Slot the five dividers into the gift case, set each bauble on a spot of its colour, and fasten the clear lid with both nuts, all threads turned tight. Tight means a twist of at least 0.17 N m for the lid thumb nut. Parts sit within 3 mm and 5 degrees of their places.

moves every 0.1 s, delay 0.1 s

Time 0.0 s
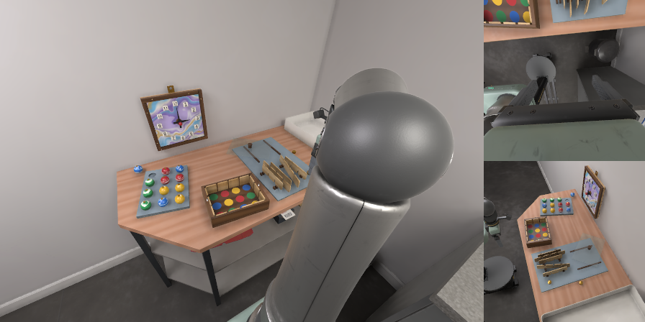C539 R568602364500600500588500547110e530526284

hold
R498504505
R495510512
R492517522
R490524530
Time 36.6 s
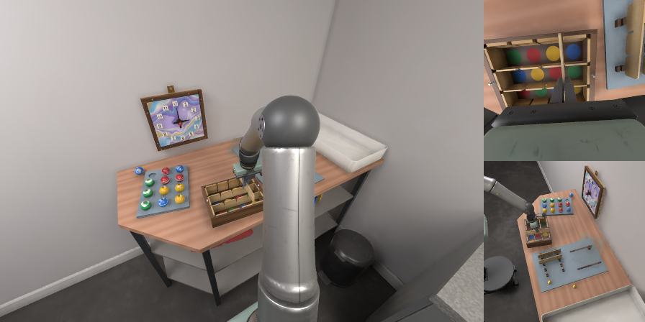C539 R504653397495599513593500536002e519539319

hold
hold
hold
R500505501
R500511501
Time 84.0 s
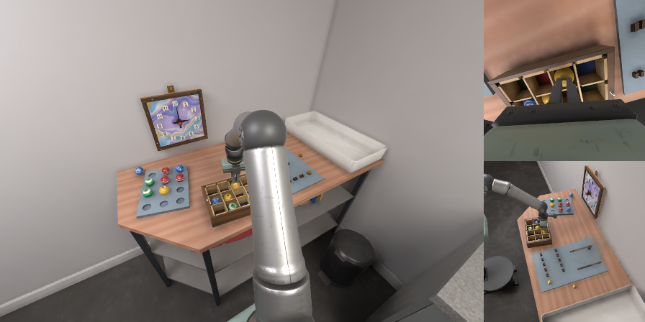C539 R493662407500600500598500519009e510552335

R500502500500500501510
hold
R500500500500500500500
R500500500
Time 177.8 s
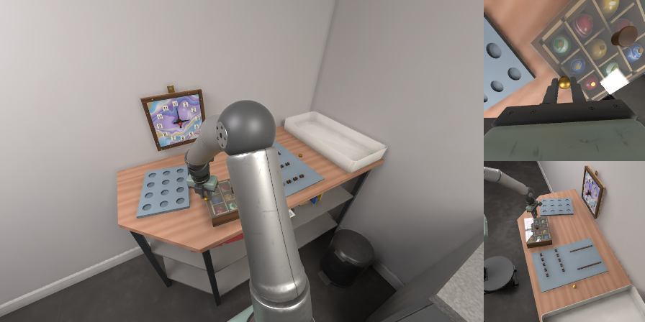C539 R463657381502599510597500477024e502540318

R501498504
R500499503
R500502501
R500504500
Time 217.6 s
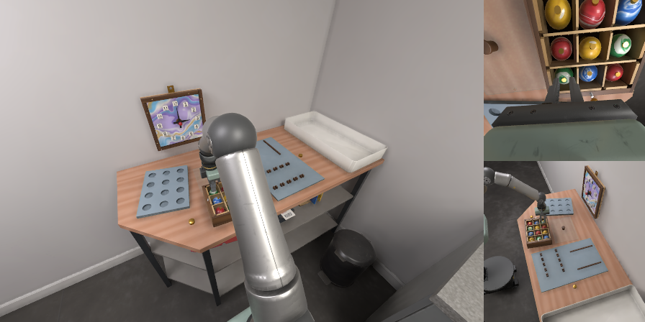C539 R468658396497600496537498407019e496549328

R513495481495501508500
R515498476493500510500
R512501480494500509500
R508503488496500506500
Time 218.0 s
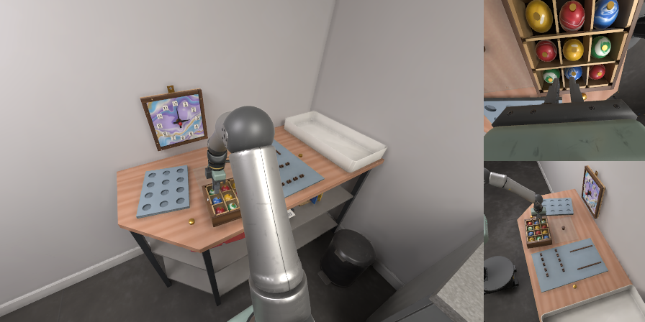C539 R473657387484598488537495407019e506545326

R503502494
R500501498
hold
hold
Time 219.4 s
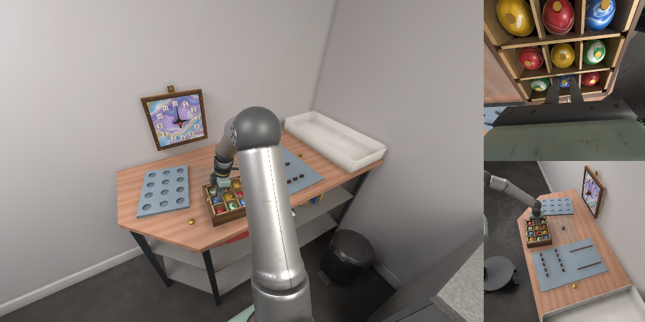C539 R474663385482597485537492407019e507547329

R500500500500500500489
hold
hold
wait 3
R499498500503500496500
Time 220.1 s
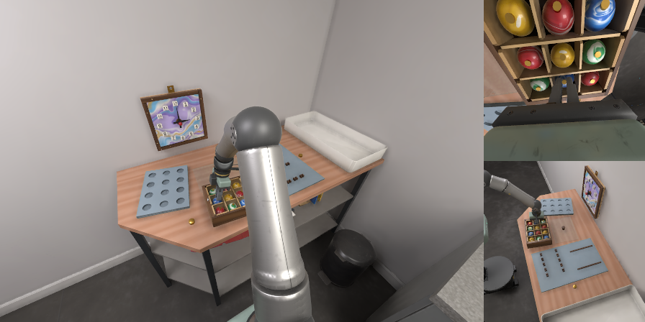C539 R474663385482597485537492407008e507547329

R498496499506500491500
R497496497508500489500
R498498498509500489500
R498498498508500489500
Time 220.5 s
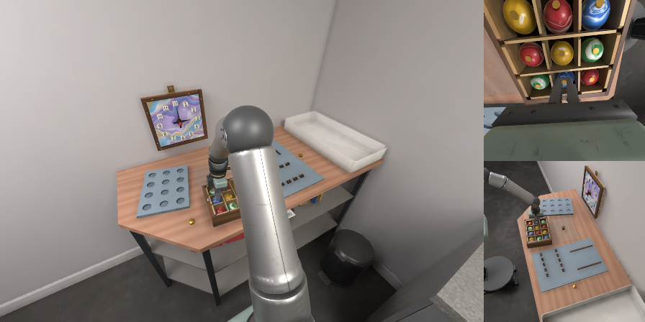C539 R473662385497600496536497407008e499544323

R498499498507500491500
R499499499505500494500
hold
hold
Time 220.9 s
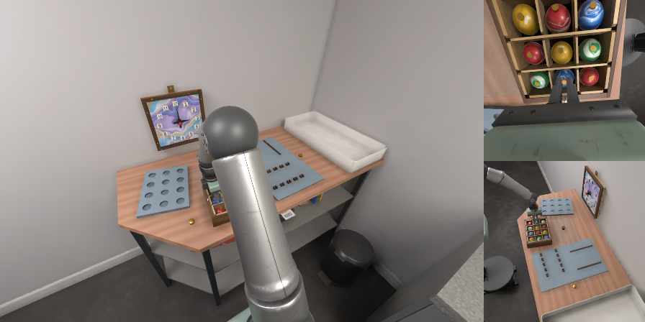C539 R472661384507600503536501407008e494543319

hold
R500502500499500499500
R500504500498500498500
hold
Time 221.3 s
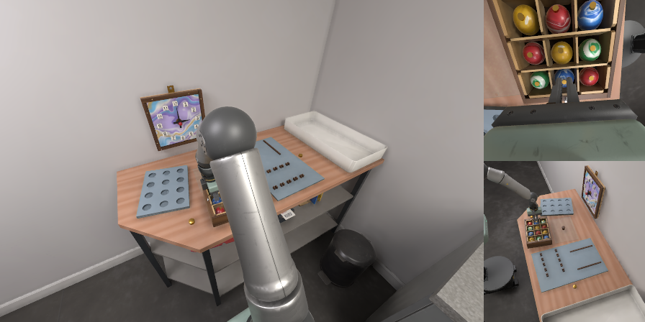C539 R472662384508600502536499407008e493544320

R500501500500500500511
hold
hold
hold
R500493499
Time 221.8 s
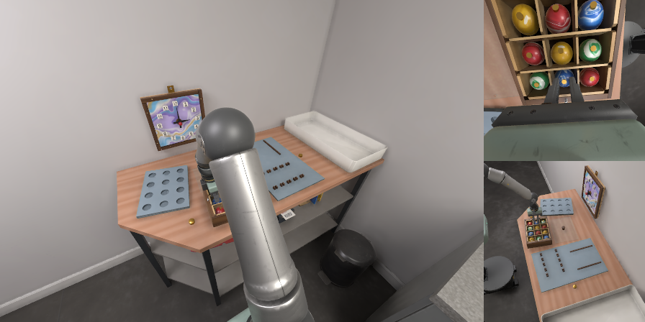C539 R472663384508600502536498407019e493544320

R500486498
R502486493499500503500
R506491487497500506500
R510496480496500509500
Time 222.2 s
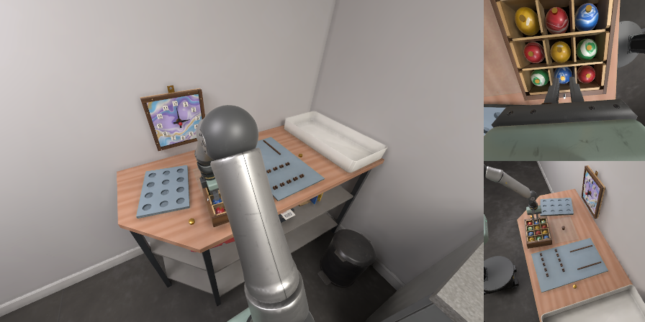C539 R474657381504600500536498407019e497541317

R511499474496500512500
R510501478497500510500
R507501485498500507500
R502502493
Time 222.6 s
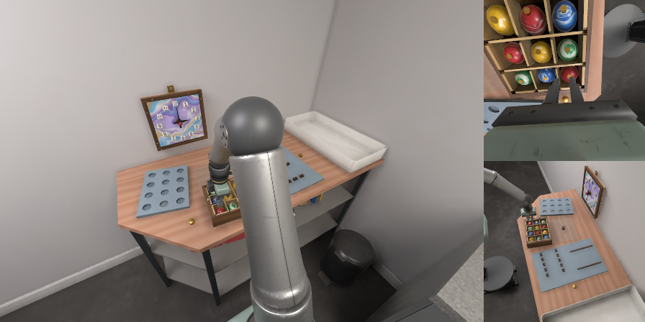C539 R477657373490599496536500407019e506537313

R502501498499500501500
hold
R500500500
hold
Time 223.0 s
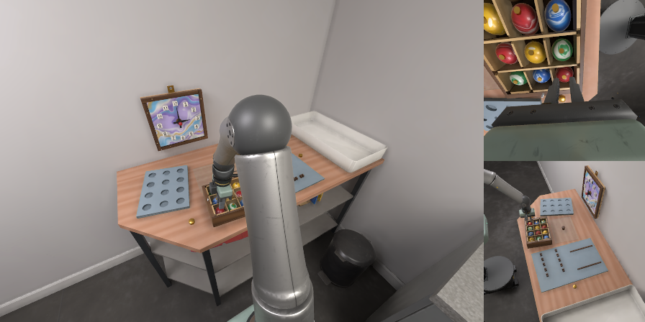C539 R478658371488599495536499407019e506537313

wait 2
R500506500499500500500
R499512500
R499512500499500500500
R500509499
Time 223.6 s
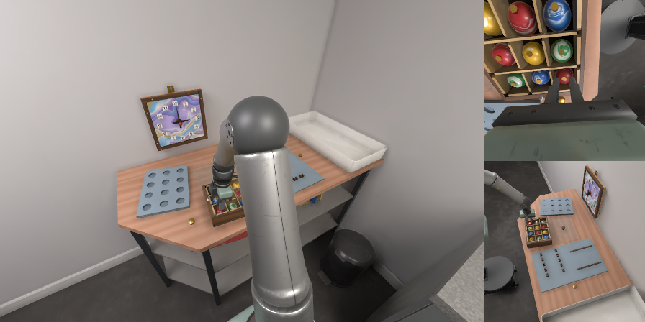C539 R478661371488599493536498407019e505538316

R500506500
hold
hold
R500499500500500500488
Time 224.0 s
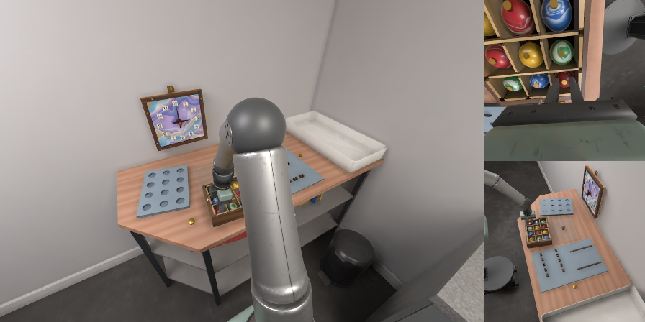C539 R478663371488599493536498407019e505539317

hold
hold
hold
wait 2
R500498500502500495500
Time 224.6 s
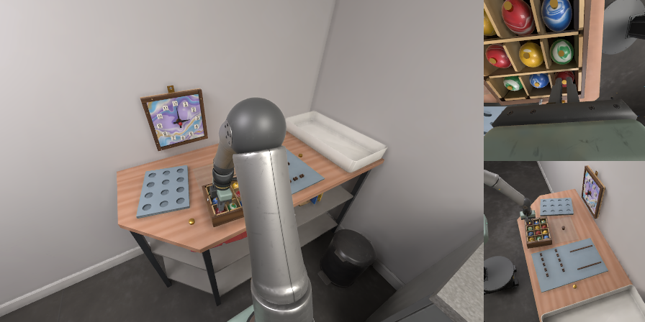C539 R478663371488599493536498407009e505539317

R500496499505500491500
R499496499506500490500
R500498500506500490500
R500499500504500494500
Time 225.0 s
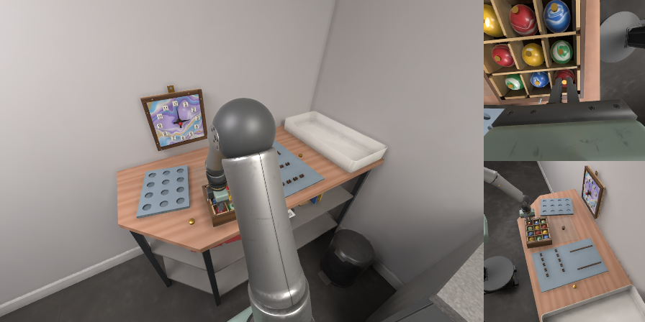C539 R477662371503600501536500407009e498538312

hold
R501500500500500499500
hold
R499500500
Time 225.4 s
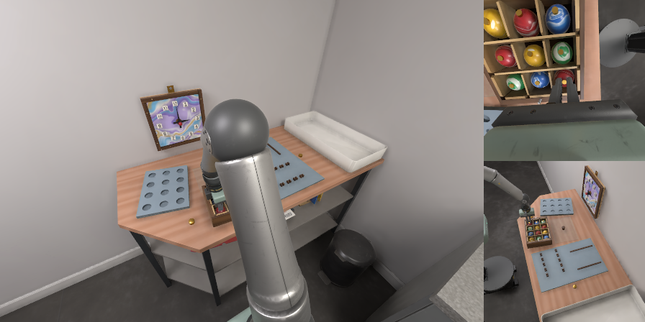C539 R478661371505600502536500407009e498537311

hold
R500502500
R500504500499500500500
hold
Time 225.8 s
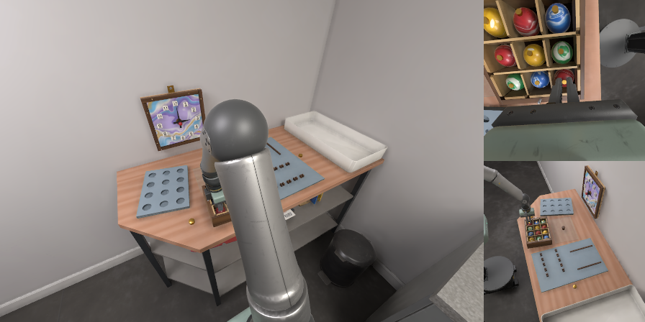C539 R478662371505600501536499407009e497538312

R500501500499500500510
hold
hold
hold
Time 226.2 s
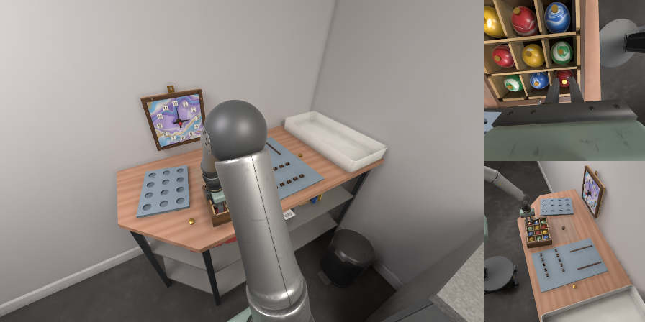C539 R478662371505600501536499407019e497538312

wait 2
R500492500
R502485500500500501500
R508487503499500503500
R515492506497500506500
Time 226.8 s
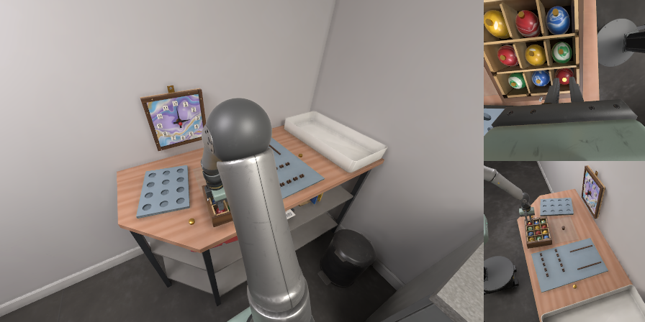C539 R480658372502600500536499407019e500536310

R523496510495500509500
R527499511495500511500
R523502510496500509500
R515502506497500506500e518504510
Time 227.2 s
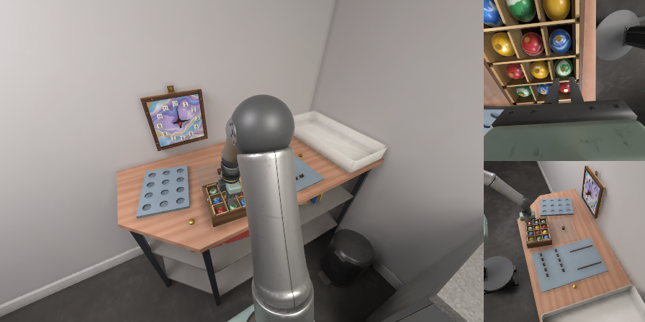C539 R489657376489599494536498407019e509537315

R507501503e511502506
R503500501500500501500e503500502
hold
hold
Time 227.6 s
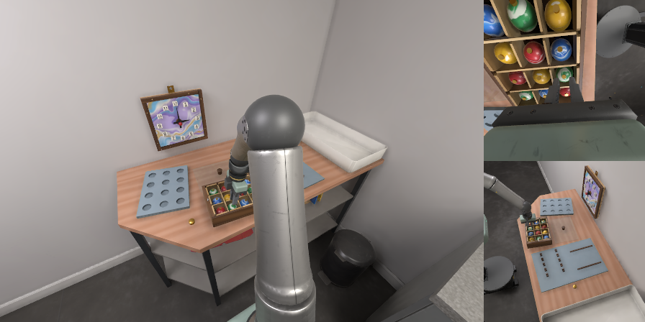C539 R491658377486599493537498407019e512538316

hold
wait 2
R500506500499500500500
R499512500
R499513500
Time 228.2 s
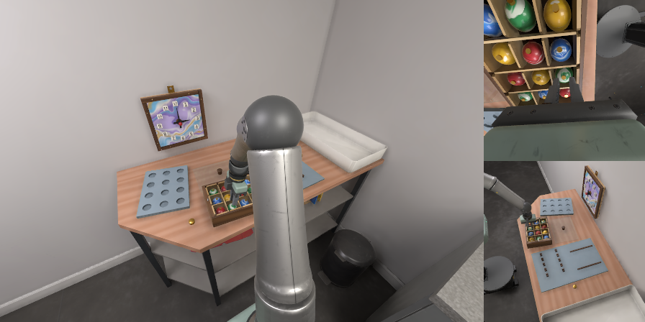C539 R491660377486599492536497407019e512539318

R499510499
hold
R500502500
R500500500500500500489
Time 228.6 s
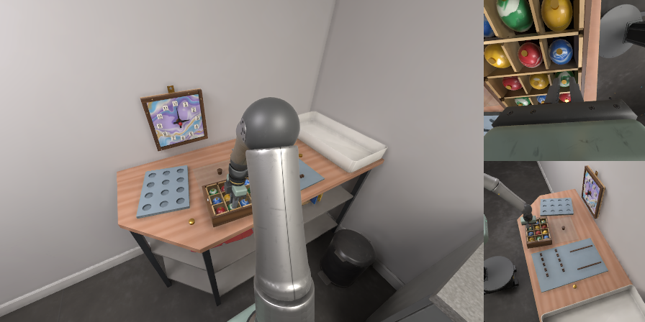C539 R491663376486599492537497407019e512540320

hold
hold
hold
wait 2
R500498500503500495500
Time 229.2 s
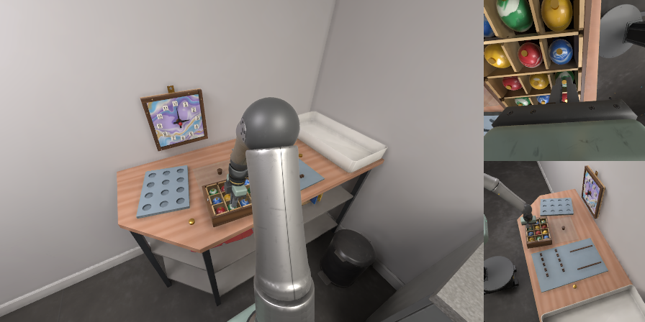C539 R491663376486599492537497407009e512540320

R500496500506500490500
R499496499507500488500
R500498500506500488500
R500500500504500493500
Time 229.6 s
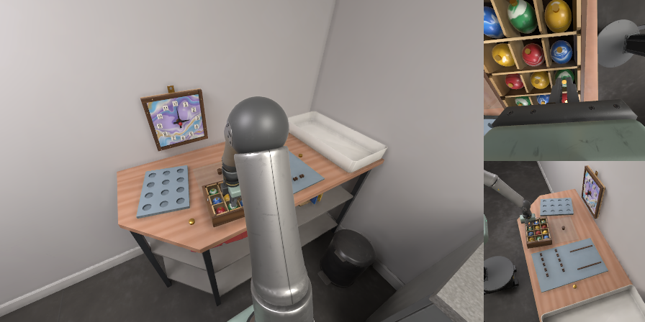C539 R491662376504600501537500407009e504538315

R500500500
hold
hold
R499501500499500498500
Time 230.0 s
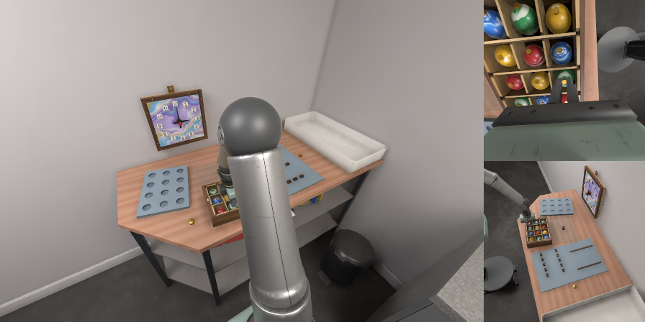C539 R491662376504600502536500407009e503538314

R500503500
hold
R500501500500500499510
hold
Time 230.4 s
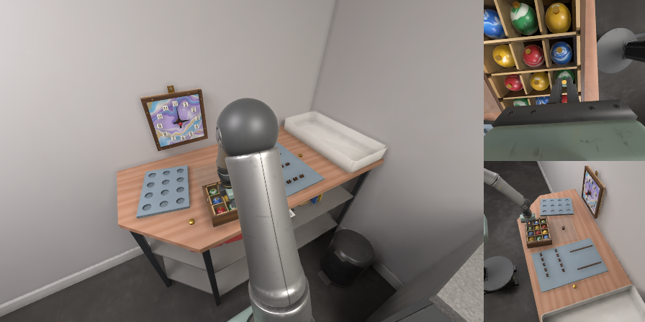C539 R491663376507600501536499407019e502538315

hold
hold
hold
R500492500
R499485501500500501500
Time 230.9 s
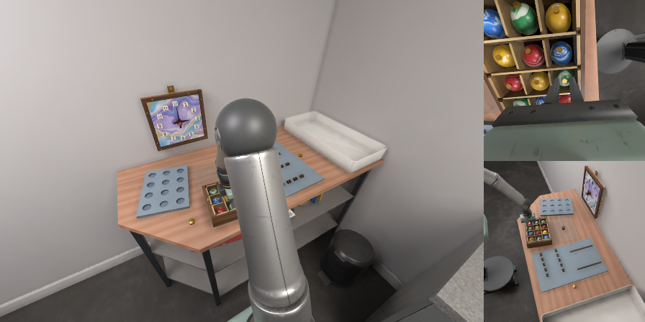C539 R491661376507600501536499407019e502538314

R497487508498500505500
R495492516496500509500
R494496524494500512500
R492499526494500514500
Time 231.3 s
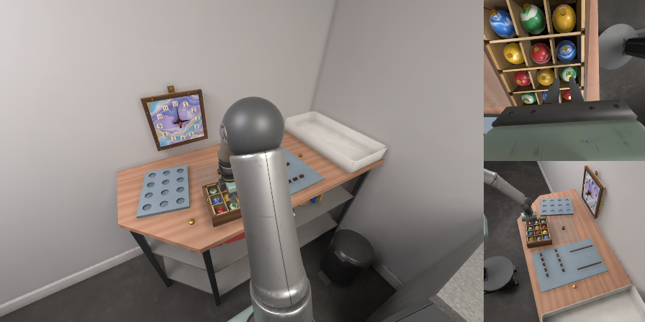C539 R489657381498600497536498407019e506539318

R494502523495500513500
R496503515496500509500
R497502507498500505500
hold
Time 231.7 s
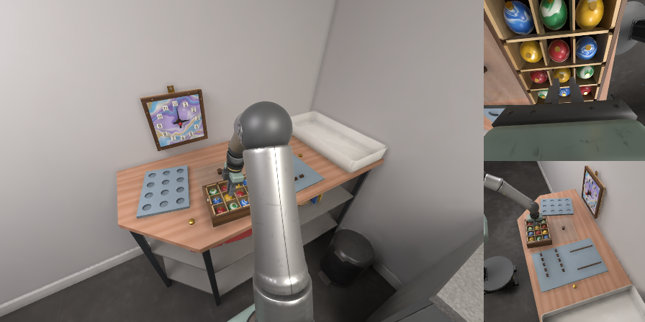C539 R486658390481598490537498407019e511544326

hold
hold
hold
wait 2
R500506500
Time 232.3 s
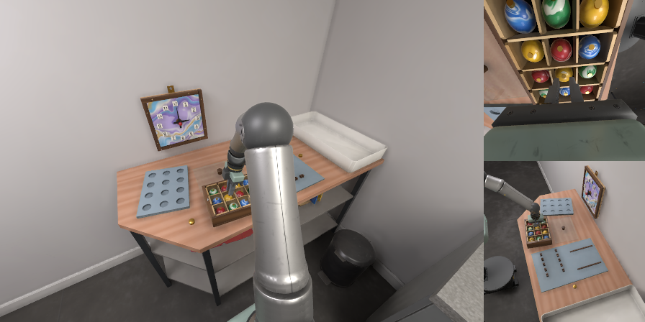C539 R486658390481598490537498407019e511544326

R499511500499500499500
R499512500
R499510500
R500506500
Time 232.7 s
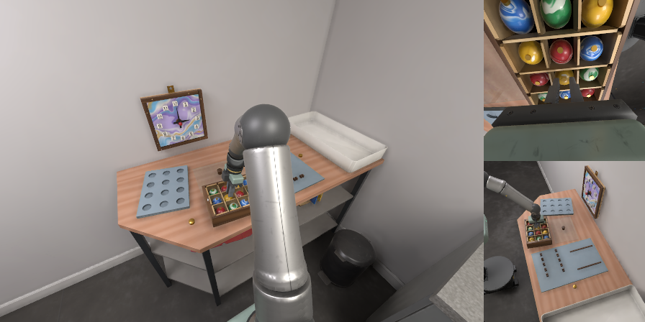C539 R486662390482598489537497407019e510546328

hold
hold
R500500500500500500489
hold
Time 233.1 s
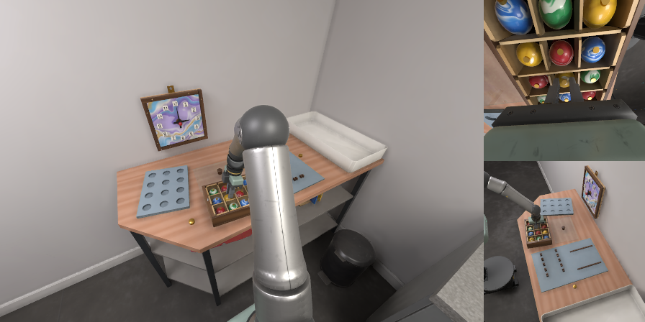C539 R486663390482598489537497407019e510547329

hold
hold
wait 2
R500498500503500496500
R499496500505500491500
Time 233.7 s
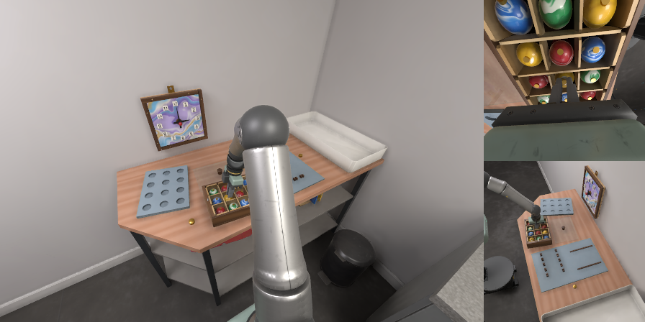C539 R486663390486599492537498407008e509546328

R498496499506500489500
R499498499506500488500
R500499499506500489500
R499499499506500490500
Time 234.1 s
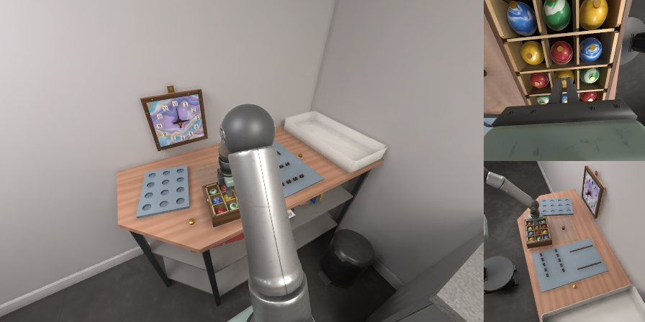C539 R486662389501600500536500407008e501544323

R500499500503500494500
R499499500501500498500
R501500501
hold
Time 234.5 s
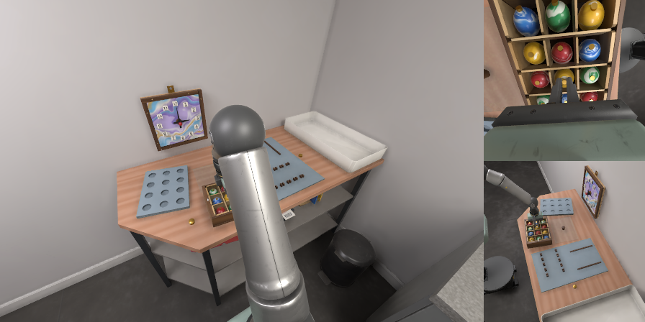C539 R486662389506600503536501407008e498544321

hold
R500502500499500499500
R500504499
hold
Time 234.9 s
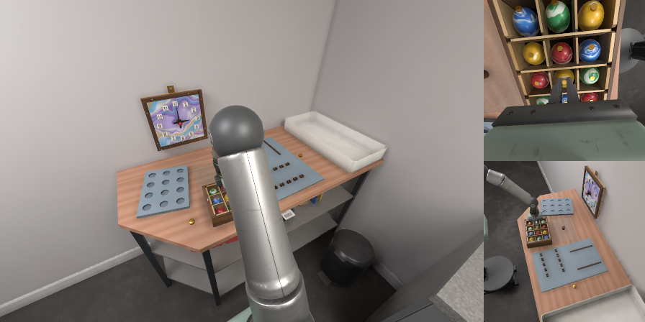C539 R486663389507600502536499407008e497544322

R500501500500500500511
hold
hold
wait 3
R500492500
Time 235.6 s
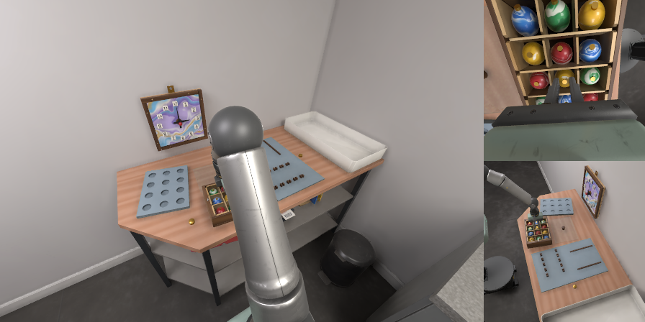C539 R486663389507600502536499407019e497544322

R501485500499500501500
R507486502498500505500
R513492506496500509500
R519496508494500513500
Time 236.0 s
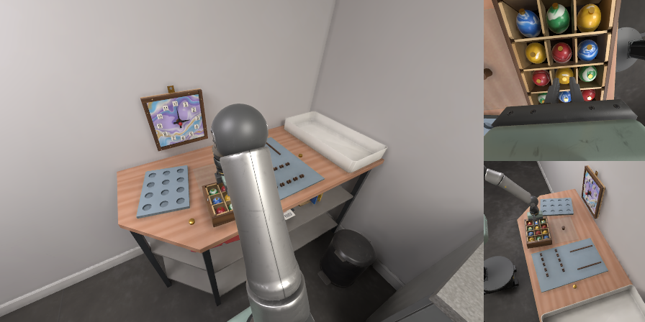C539 R488657391500600499536499407019e502543321

R520499509492500515500
R522500509492500516500
R520500509493500515500
R516501507495500512500
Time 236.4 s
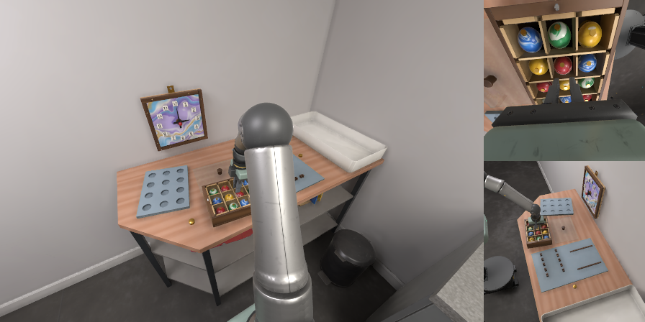C539 R497657394480597489537497407019e516546329

R510504505497500508500
R505504502499500504500
hold
hold
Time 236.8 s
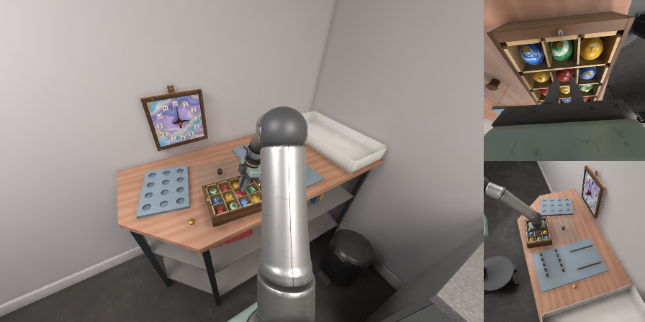C539 R500658396470594485537497407019e520549332

hold
hold
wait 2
R499506500499500501500e505505504
R498511499498500501500
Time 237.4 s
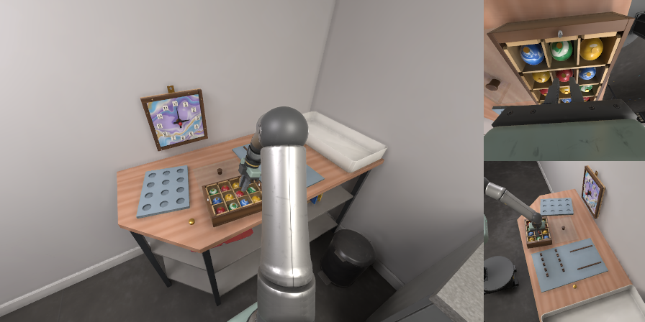C539 R500658396470594485537497407019e521549332

R499513499498500500500
R498510499
hold
R500502500
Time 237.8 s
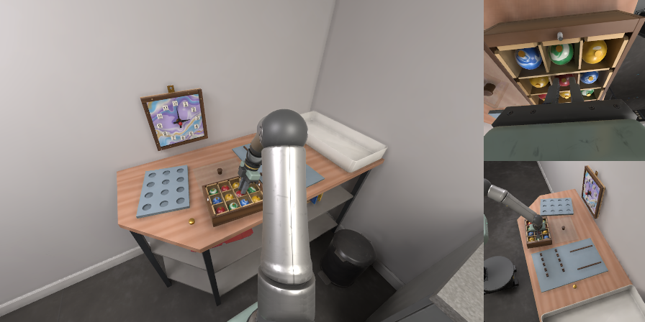C539 R500663395469594483537495407019e521551334

R500500500500500500488
hold
hold
hold
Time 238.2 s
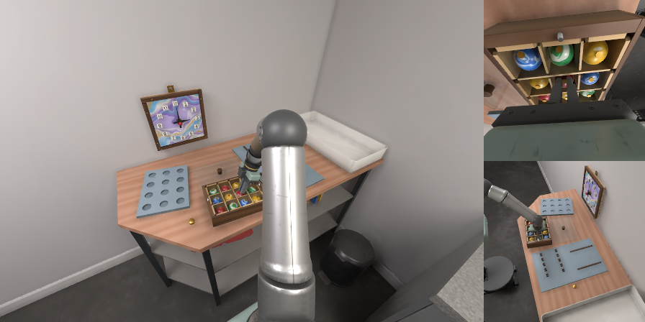C539 R500663395469594483537495407008e521551335

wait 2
R500498500503500494500
R499496499506500488500
R497496498507500486500
R499498499507500486500
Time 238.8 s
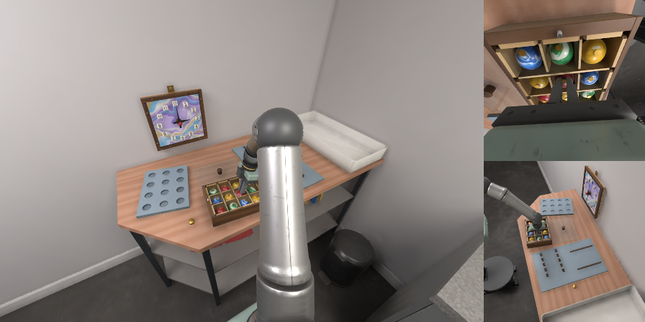C539 R499662395480597489537497407008e515548330

R499499500508500486500
R498499499508500485500
R498499499507500486500
R499499499506500488500
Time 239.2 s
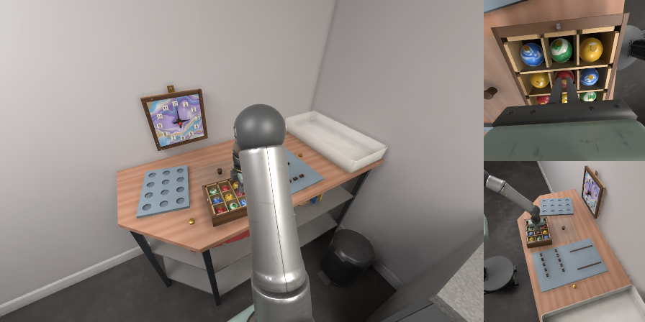C539 R499662395502600500536499407008e504545325

R500499499504500492500
hold
hold
hold
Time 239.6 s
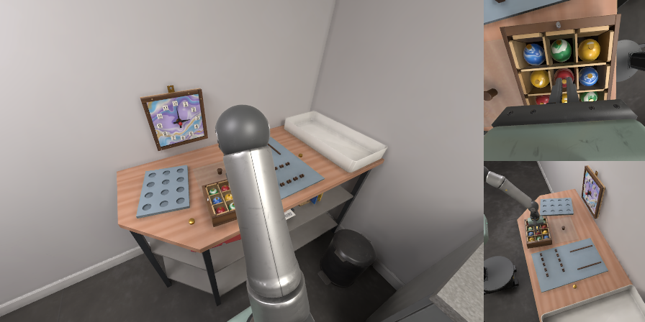C539 R498661394512599505536500407008e500544323

R500502500499500500500
R500504500498500499500
R500503500498500499500
R499501500499500499511
